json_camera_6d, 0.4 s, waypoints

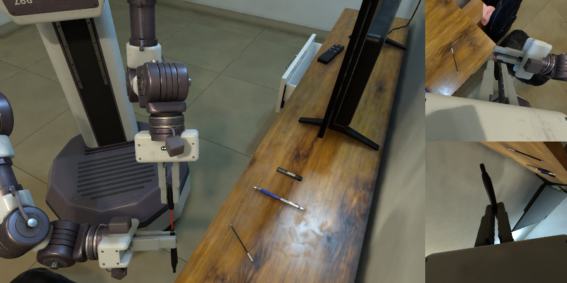R -65 190 595, 100 -3 3, -3 -18 98, 8. L -79 119 580, 2 98 18, -100 3 -2, 11. Camera 664, 0 -71 -70
{"right": {"position": [-0.065, 0.190, 0.595], "rotation": [0.024, 0.983, 0.183, -0.033, -0.182, 0.983], "gripper": 0.008}, "left": {"position": [-0.079, 0.119, 0.580], "rotation": [0.028, 0.184, -0.983, -0.999, 0.027, -0.024], "gripper": 0.011}}

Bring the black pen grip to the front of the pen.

{"right": {"position": [-0.065, 0.190, 0.595], "rotation": [0.023, 0.983, 0.182, -0.033, -0.182, 0.983], "gripper": 0.000}, "left": {"position": [-0.079, 0.128, 0.582], "rotation": [0.029, 0.183, -0.983, -0.999, 0.028, -0.024], "gripper": 0.008}}
